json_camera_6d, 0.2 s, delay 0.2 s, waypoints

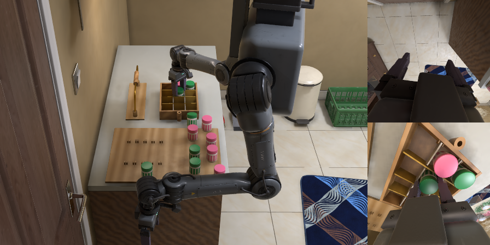R -24 -158 2360, 0 79 62, 69 -44 57, 45. L -111 371 1600, -1 79 62, 21 -60 77, 94. Base. Camera 2253, 1 -79 -62
{"right": {"position": [-0.024, -0.158, 2.360], "rotation": [-0.721, -0.429, 0.544, 0.693, -0.442, 0.570], "gripper": 0.045}, "left": {"position": [-0.111, 0.371, 1.600], "rotation": [-0.978, -0.134, 0.161, 0.210, -0.604, 0.769], "gripper": 0.094}, "base": [0.000, 0.000, 0.000]}

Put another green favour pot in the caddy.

{"right": {"position": [-0.024, -0.159, 2.360], "rotation": [-0.722, -0.431, 0.541, 0.692, -0.445, 0.568], "gripper": 0.056}, "left": {"position": [-0.111, 0.370, 1.599], "rotation": [-0.978, -0.134, 0.161, 0.210, -0.604, 0.769], "gripper": 0.094}, "base": [0.000, 0.000, 0.001]}
